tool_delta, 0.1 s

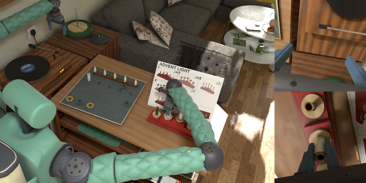R 268 1256 1164, 0 100 0, 46 0 89, 20. L -482 1071 1708, 0 100 0, -87 0 49, 110. Camera 1361, 4 69 73, 100 -6 0

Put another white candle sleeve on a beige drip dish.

R500500500500500500512 L500500500500500500500
